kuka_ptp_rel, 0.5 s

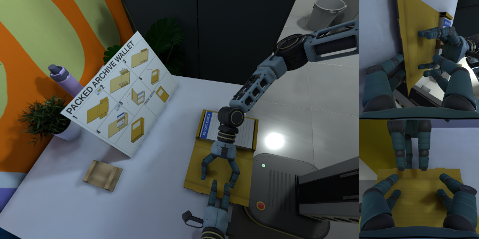R joints 49 22 -81 84 100 -33 33, 429 129 30, 0 85 -52, 100 0 0, 79, tips 19 -48 131, 19 48 131, -19 47 131, -19 -48 131. L joints 6 42 -13 97 96 -79 100, 418 176 42, 0 -82 -58, 0 -58 82, 55, tips 19 34 131, 19 -38 131, -19 -37 131, -19 33 131. Torso joints 645. Base. Camera 455 238 644, 25 -43 -87, -95 -29 -13

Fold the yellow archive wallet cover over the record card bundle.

R: PTP_REL {A1 -0.02, A2 -0.02, A3 0.09, A4 -0.12, A5 0.15, A6 -0.10, A7 -0.17}
R: GRIP(79.4)
R: SET_middle({middle_x 0.0, middle_y 1.2, middle_z 0.9})
L: PTP_REL {A1 3.70, A2 -0.18, A3 -4.89, A4 6.27, A5 -7.36, A6 1.00, A7 10.35}
L: GRIP(50.3)
L: SET_thumb({thumb_x 0.0, thumb_y 5.1, thumb_z 0.0})
L: SET_index({index_x 0.0, index_y -3.4, index_z 0.7})
L: SET_middle({middle_x 0.0, middle_y -2.8, middle_z 0.0})
L: SET_ring({ring_x 0.0, ring_y 5.6, ring_z 0.0})
